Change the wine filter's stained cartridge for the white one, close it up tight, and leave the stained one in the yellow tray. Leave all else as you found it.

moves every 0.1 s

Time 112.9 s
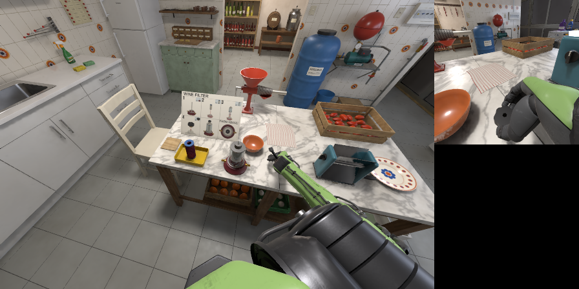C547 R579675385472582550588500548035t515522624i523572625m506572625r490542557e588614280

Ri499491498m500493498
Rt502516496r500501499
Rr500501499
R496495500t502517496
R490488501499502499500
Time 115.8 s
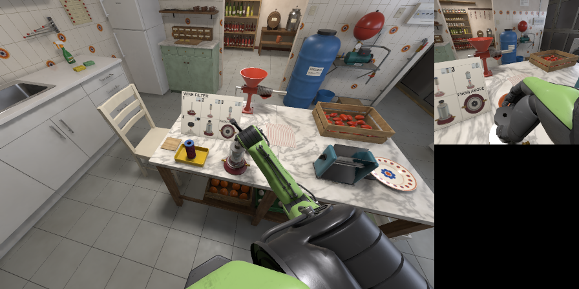C547 R527629383463583542576500565035t515522624i524572625m506572625r490543555e565623292

R500505501500499500500
R500510501500498499500
R500511500
R499508500500498500500
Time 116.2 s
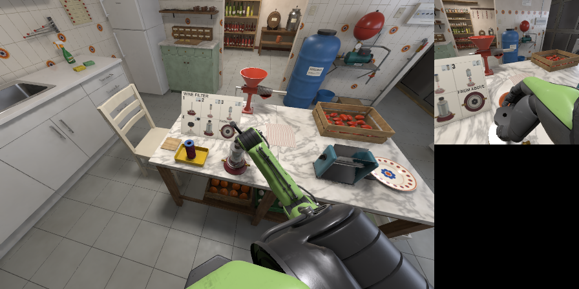C547 R527633383463583541574500567035t515522624i524572625m506572625r490543555e566623291

R499508499
R500507500500499500500
R500504500
hold
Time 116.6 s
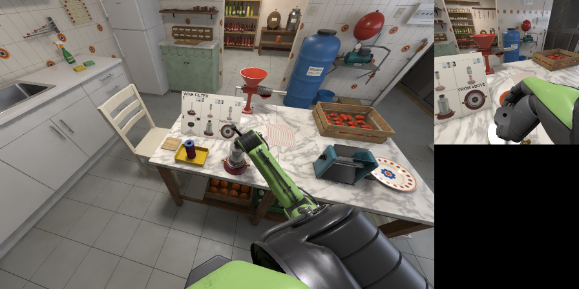C547 R526635383462583541573500568037t515521625i524572626m506573625r490543555e566624289

hold
Rt501513498i499493499m500494499
Rt500504500i500498500m500498500
Rt500499500i500501500m500501500
Rt500498500i500502500m500502500
Rt500497500i500503500m500503500
Rt500497500i500503500m500503500
hold
R500500500r500498504
R500500500499500499500t500499500i500501500r500499505
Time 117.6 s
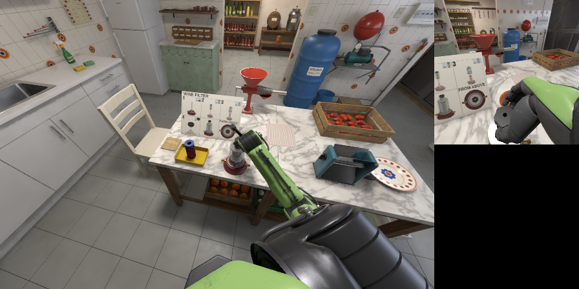C547 R526635383462583540573500568044t515517625i524576626m506577625r490542557e566624289

R499500501493497493500r500500507
R497500503487492486500r500499506
R494499505481481477500r500499505
R495498505478470470500r500498503
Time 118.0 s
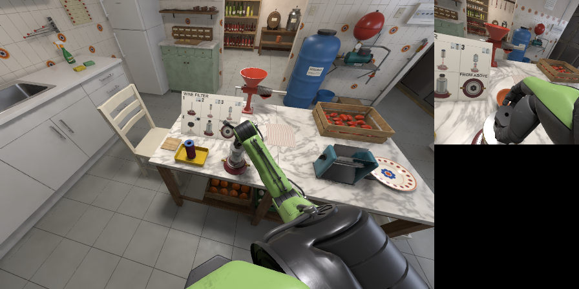C547 R526636383480597516559498581045t515517625i524577626m506577625r490541565e558623297

R495498504482460468500r500499502
R495499502487454469500
R496500499494452470500
R495500497500451470500
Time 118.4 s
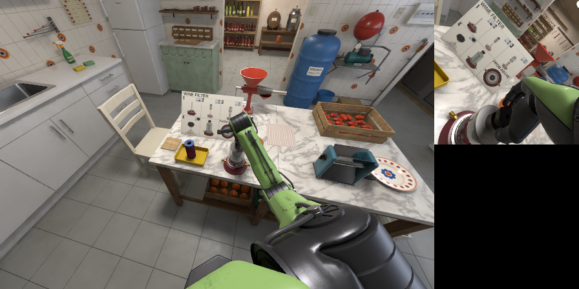C547 R526636383523597502496499600045t515517625i524577626m506577625r490540566e550621302

R495502496506451469500
R496503495511452469500t500503500i500497500m500497500
R498504493517455469500t500505500i500495500m500495500
R499505492522458471500t500505500i500494500
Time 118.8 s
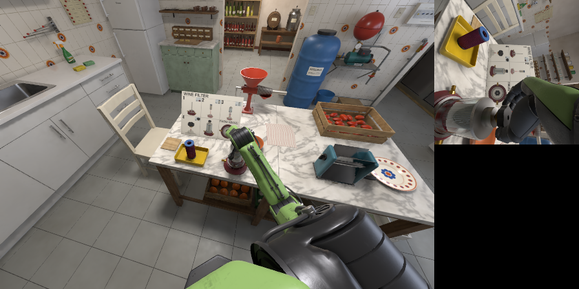C547 R526636383548575545433499574039t515519625i524573626m506573625r490540566e556626292

R499504494517472481500t500499500i500495500m500495500
R499501498506490494500t500504499i500498499m500499499
R499499503493511508500t500510498i499495499m500495498r500501498
R499497506483527518500t501517496i499492498m500493497r500500497
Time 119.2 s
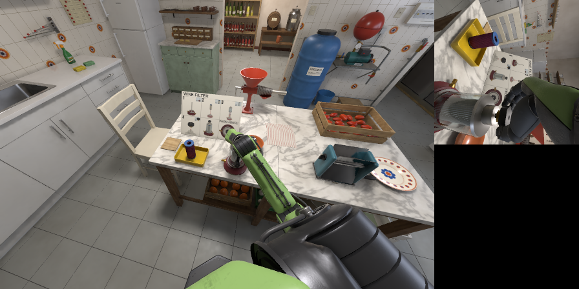C547 R525636383548572550429499571036t514521624i524572625m506572625r490541565e560628286

R501495507480538526500t502515497i499493499
R502496507483545530500t502516497r500500497
R503496505488548532500r500500497
R504497504494550531500
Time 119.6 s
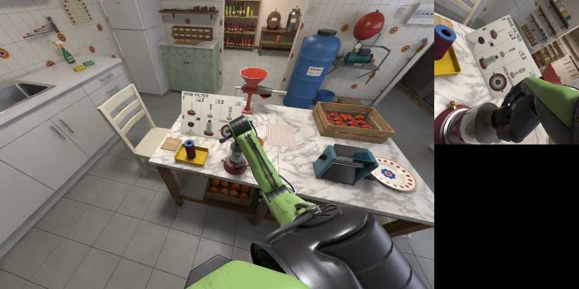C547 R525636383527596505487499599035t514521624i524571625m506572624r490540561e550623300

R506498502500550531500t503516496r500500497
R506499500505550530500
R505500498512546531500
R505501496517541531500t503515497i499494498r500501498
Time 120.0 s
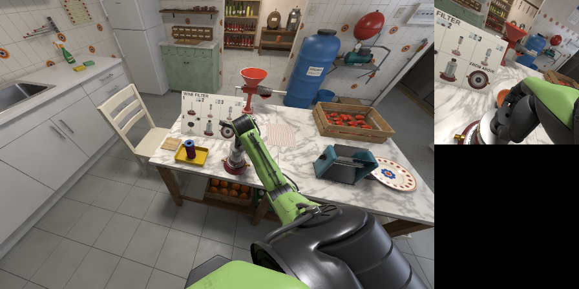C547 R526636383485598511554498584035t514522624i524571625m506572624r490540559e554622301

R504501496513527522500
R502500498506511509500
Rr500501498
R499500500500500500500
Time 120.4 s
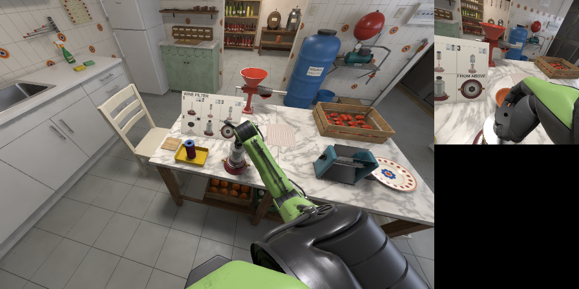C547 R527636383475594523567500574035t515522624i524571625m506572624r490542556e559623296

Rt502513497m500495499r500501499
R500499500500501501500t501505499i500498500m500498500r500500501
Rt500499500i500501500m500501500r500499501
R497499502494489491500t500498500i500502500m500502500r500499501
